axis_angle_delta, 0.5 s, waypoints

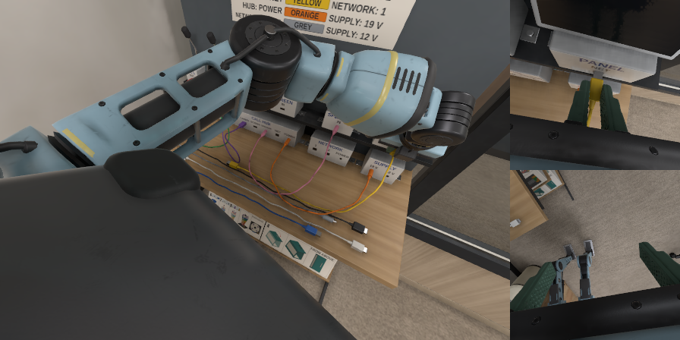R 432 -276 307, 0 0 -100, 0 -100 0, 110. L 704 60 140, 56 14 -81, 24 -97 0, 15. Base. Head 44 50. Camera 173 54 515, 46 45 -77, 70 -71 0

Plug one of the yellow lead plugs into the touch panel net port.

right position: 0.1 0.0 0.0
left position: 2.0 0.5 0.0; rotation: 0.26 -0.95 -0.15 2.1; gripper: 0.0
base: 0.0 0.0 0.0
head: -0.1 0.0
